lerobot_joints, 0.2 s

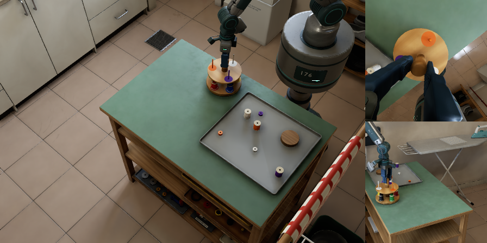R joints 61 28 118 -1 35 -155, 255 -410 977, -1 0 -100, -100 -8 1, 31. Torso joints 247. Base. Camera 1568 -211 2331, -55 -18 -81, -26 96 -4
{"j1.pos": 61.1, "j2.pos": 27.7, "j3.pos": 118.1, "j4.pos": -0.6, "j5.pos": 34.5, "j6.pos": -155.2, "grip.pos": 35, "t1.pos": 247.4, "forward.pos": 0.0, "left.pos": 0.0, "turn_left.pos": 0.0}

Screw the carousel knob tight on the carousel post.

{"j1.pos": 60.5, "j2.pos": 27.5, "j3.pos": 118.9, "j4.pos": -0.2, "j5.pos": 34.2, "j6.pos": -128.0, "grip.pos": 24, "t1.pos": 247.3, "forward.pos": 0.1, "left.pos": 0.0, "turn_left.pos": 0.0}
